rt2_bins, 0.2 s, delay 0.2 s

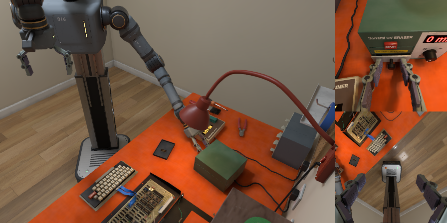R 607 22 1327, 0 0 -100, 0 -100 0, 106. L 501 624 792, 62 47 -63, 60 -80 0, 40. Camera 1295 289 1704, -77 12 -62, 13 99 4

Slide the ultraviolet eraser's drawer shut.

0 128 128 128 128 128 128 0 128 128 128 128 128 128 159
